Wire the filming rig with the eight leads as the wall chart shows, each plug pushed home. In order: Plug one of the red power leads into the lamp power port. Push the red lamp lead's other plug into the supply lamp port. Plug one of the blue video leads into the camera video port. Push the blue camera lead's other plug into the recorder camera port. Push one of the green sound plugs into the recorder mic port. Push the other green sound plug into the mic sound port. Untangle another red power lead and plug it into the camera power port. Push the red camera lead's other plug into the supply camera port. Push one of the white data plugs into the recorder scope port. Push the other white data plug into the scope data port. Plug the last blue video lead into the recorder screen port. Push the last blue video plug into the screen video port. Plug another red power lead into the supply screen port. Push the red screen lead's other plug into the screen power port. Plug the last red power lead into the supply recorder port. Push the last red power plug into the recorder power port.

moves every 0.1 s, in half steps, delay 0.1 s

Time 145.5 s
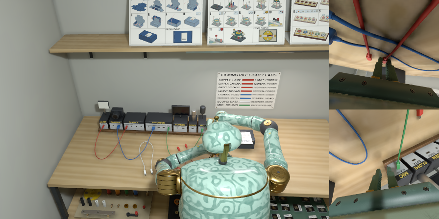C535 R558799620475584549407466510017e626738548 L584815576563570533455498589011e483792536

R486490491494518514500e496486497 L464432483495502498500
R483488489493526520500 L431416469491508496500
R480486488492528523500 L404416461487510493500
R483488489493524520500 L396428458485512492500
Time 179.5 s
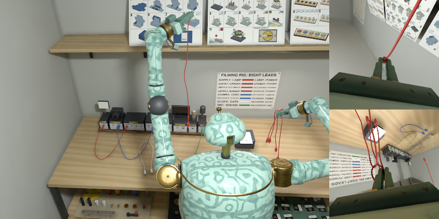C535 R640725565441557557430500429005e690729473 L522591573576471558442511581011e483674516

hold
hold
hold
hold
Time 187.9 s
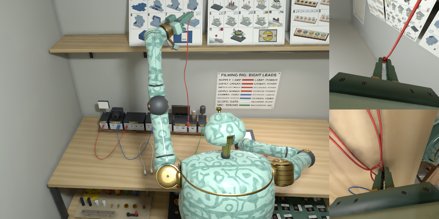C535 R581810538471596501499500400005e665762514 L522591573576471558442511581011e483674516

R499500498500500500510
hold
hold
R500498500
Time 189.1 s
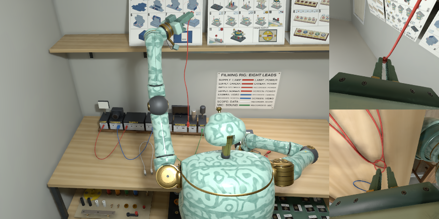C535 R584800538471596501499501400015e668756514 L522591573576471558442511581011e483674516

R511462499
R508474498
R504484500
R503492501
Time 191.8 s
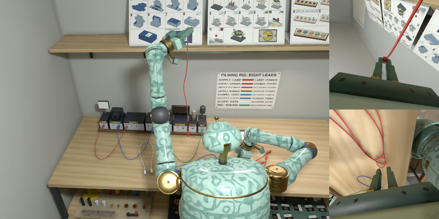C535 R586792538471596501499500400015e671757523 L522608573576472559442511581011e484694525

hold
hold
hold
hold
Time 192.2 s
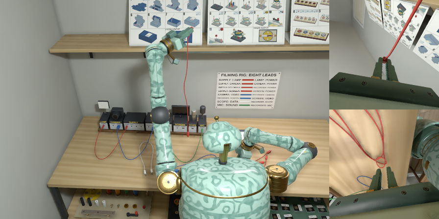C535 R586792538471596500499500400015e671758523 L522608573576472559442512581011e484694525

hold
hold
R497500499500502500534
R493502504496508500500 L500500500
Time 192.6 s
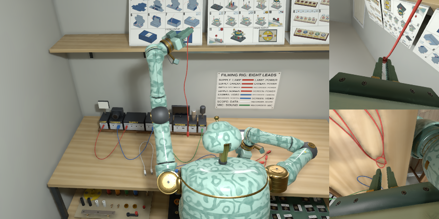C535 R586792538471596500499500400015e671758523 L522608573576472559442512581011e484694525

R486506508489520501500 L500504500501496502500
R472510515479540502500 L498508501501492502500
R458514523472556503500 L498512501499490503500
R450514529471564504500 L497514504497488504500
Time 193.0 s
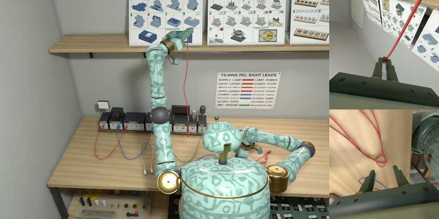C535 R583794540470595497484491402049e668758526 L522609573575472561440511579011e483695527

R449514532470568507500 L497516504498488505500
R449512532473568510500 L499516503498488505500
R447510533473568510500 L499516503498486505500
R446506536475568509500 L499516503498486505500
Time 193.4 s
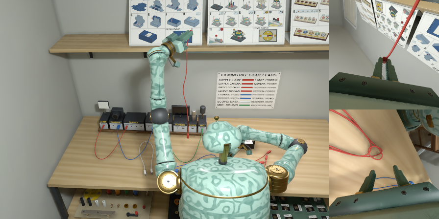C535 R572797546463592491442470425049e661759532 L522613574570475567433510573011e482698529

R445504536478570510500 L498516501498486505500
R446500538477570508500 L498518501497484506500
R447498540476570506500 L497520504497482506500
R447492540475570504500 L496522505497482506500
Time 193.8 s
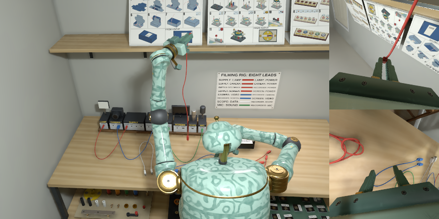C535 R560798554454589495417455468049e655759536 L522616575563479575425508565011e482700530

R448488539472568503500 L496522505496482505500
R450482538466566505500 L497522504496482505500
R454476536462562505500 L499522503495480507500
R456470533457558505500 L497524504495480507500
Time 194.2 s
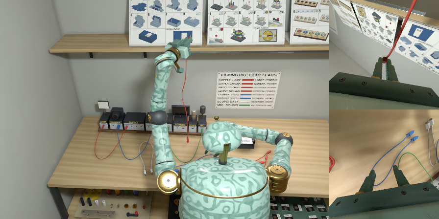C535 R549796562450587498415452522049e646756542 L521621576552483583416507554011e481701532

R458468527452552508500 L496522502496482505500
R460464523448548512500 L495520503496482505500
R466460521447546515500 L496518502496484505500
R468456517445544520500 L498518501496484505500
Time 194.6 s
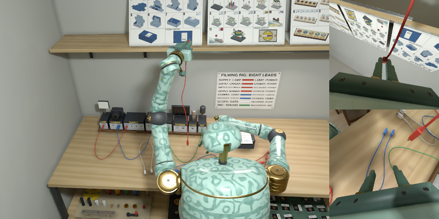C535 R540789569444582488435465567049e637752546 L520626577541488591409505541011e480702532

R469456514448540526500 L498516501496484505500
R474460514453536527500 L498514501496486505500
R480462513460530526500 L498512501496490502500
R488472507472520520500 L500508500498494501500
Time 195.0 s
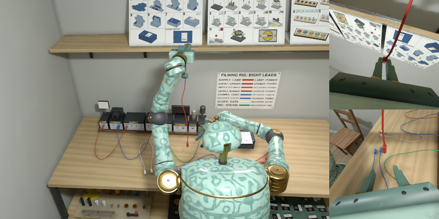C535 R534780573426564478463489592049e636754546 L519630578530492595405503531011e481702532

R493484504484514513500 L499504498498496501500
R496492500492506506500
hold
hold
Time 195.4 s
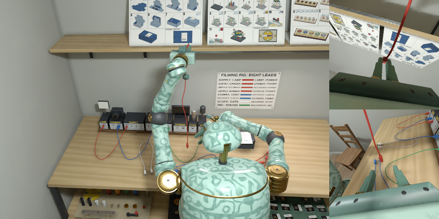C535 R532776574418553478474500596049e637757545 L519631578527493596404503527011e481703532

hold
hold
hold
hold
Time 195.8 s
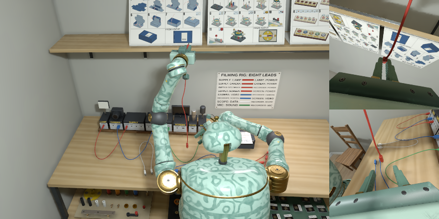C535 R532776574418552477473500596049e637757545 L519631578527494596404503527011e481703532

R494498497
R485498492502502499500
R470500487
R460504481503500496500
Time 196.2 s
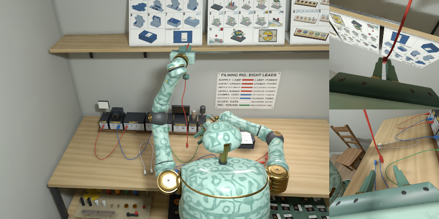C535 R531776573418553478474500597049e636757546 L519631578527494596404503528011e481703532

R453508480503500496500
R454510482503500496500
R459514483
R466514487
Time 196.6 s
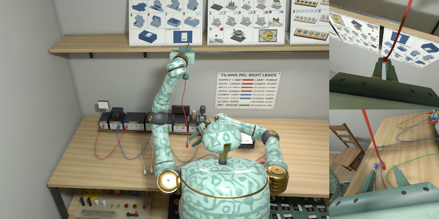C535 R521778570419555479474499596049e630756547 L519631578527494596404503527011e481703532

R475512491
R486506496
R495504498
R499500498
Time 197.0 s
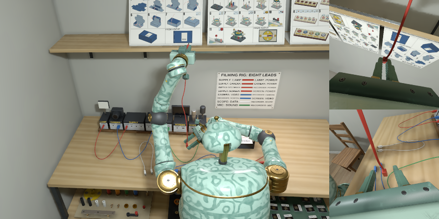C535 R516780568419555479474499596049e626757548 L519631578527494596404503527011e481703532

hold
hold
hold
R500500500502500499460
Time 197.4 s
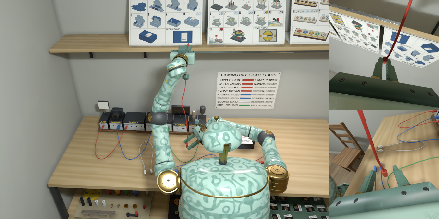C535 R516781568419555479474499597049e626757548 L519631578527494596404503528011e481703532

R500500500502500499460
R499498498500500500471
hold
hold
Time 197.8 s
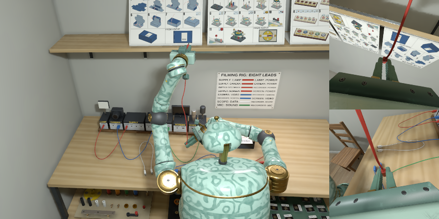C535 R516781568420555479474499597011e626757548 L519631578527494596404503528011e481703532

hold
hold
B501504499
B502515497
L496500500 B504529494
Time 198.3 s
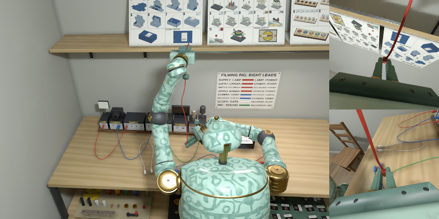C535 R515780568419555479474499597011e625757548 L519631578527494596404503528011e480703533

B507543490
B509552488
B509556488
B509554488
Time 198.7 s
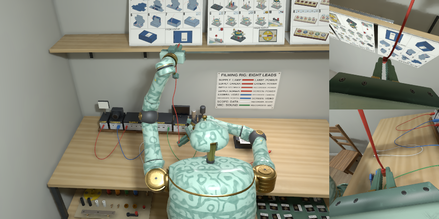C535 R502781571419555481476499597011e611757549 L505631582530494595405503530011e466703537

B508548489
B505535492
B503521496
hold
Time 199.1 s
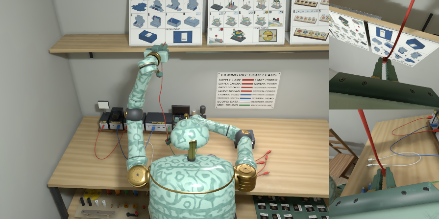C535 R486781576419556483479499598011e595757550 L489632587533494594406503533011e450703543

hold
hold
hold
hold
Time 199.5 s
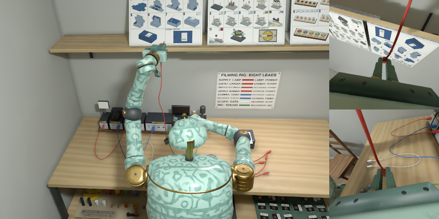C535 R485781576418555484480499598011e593757551 L489631587533494594406503533011e448703543

hold
hold
hold
hold
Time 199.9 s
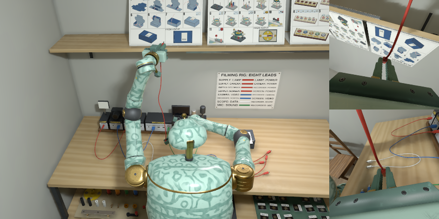C535 R484781576418555484480499598011e593757551 L489631587533494594406503533011e448703543

R502498504502500499500 L489514506498500501500
R503496510506500499500 L477536517495498503500
R501494520511502499500 L454572536488498504500
R502492529515504499500 L436600550483498507500
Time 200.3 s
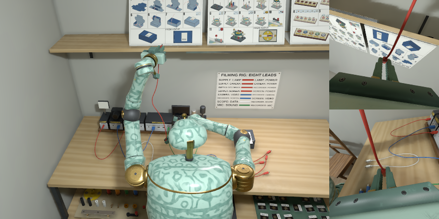C535 R485780578419556485480496598011e593756551 L485637589532496595405502532011e446705545

R503492535517504498500 L427614555481496508500
R505492534517502498500 L427618555481496508500
R506490533517504498500 L427618555481496508500
R505488534517504498500 L426618556480496506500
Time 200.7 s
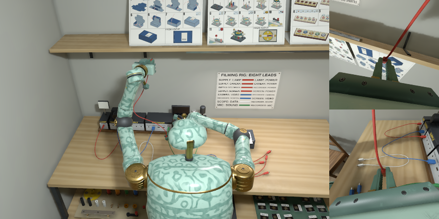C535 R486779585419559494482485597011e592754551 L470661601530509595405502530011e434722551

R505488534517504498500 L425618554479496507500
R505490534517504498500 L425618551481496508500e452580494
R504488532517504498500 L427618550481496508500e460580492
R505488534517504498500 L426618549480494506500e460576485
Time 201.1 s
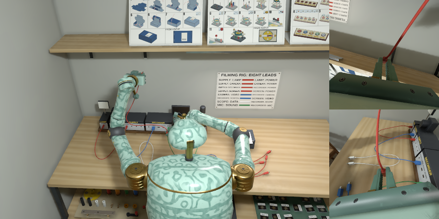C535 R487777592420560504484473595011e592752551 L455687612526524594404500527011e422740551

R505488534517504498500 L425618547480494506500e465570482
R506486533519504497500 L424618545481494508500
R506486533518506495500 L424620545481494508500
R507486535516506496500 L423620543480494506500
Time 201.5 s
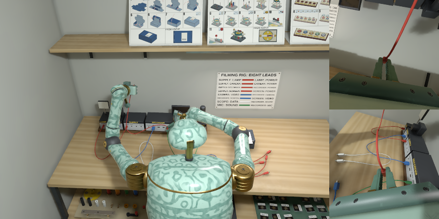C535 R488774600422561514486461591011e591750551 L439712622521538590403499523011e414756548

R505484534516504496500 L423620539482494505500
R505482534516504496500 L421620535483494507500e482552475
R505480534518506495500 L419620530481494508500e487548475
R505478534518506495500 L418622526481494508500
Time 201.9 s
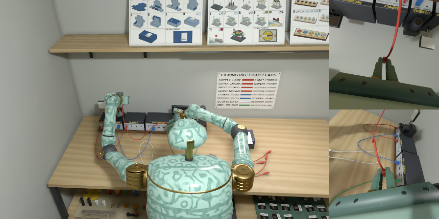C535 R489771607424561524488452587011e589748552 L422738631516550585402498520011e409767542

R505476531516506496500 L420622516483492507500
R505476531515506494500 L418622508484492509500
R505478531515506494500 L420622507484492509500
R504482529515506494500 L422624508483492507500
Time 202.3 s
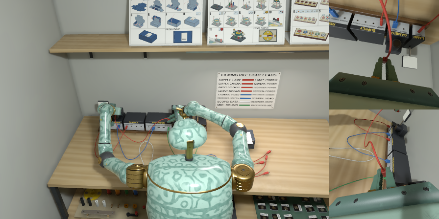C535 R490766614428561534490442581011e587744552 L405764634509561578401495516011e405776536

R505500527513506495500 L433628511485492506500
R503520523509504495500 L447622515489494506500
R502542512505502497500 L472606520
R501552502 L493582520498498501500
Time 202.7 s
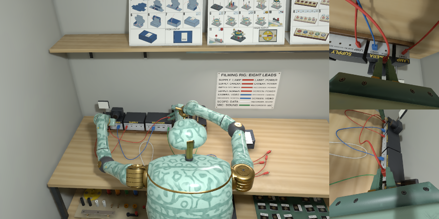C535 R490768620431560541490436577011e585744552 L392791637504569572401493513011e405781533

R503544496 L503554514
R501528497 L505530509
R501512497 L504514503
hold
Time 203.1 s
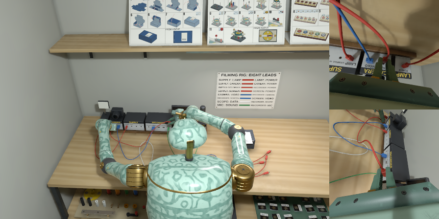C535 R490777620432560542490436576011e585749552 L392802640503569572401492512011e407784533

hold
hold
R500498500
hold
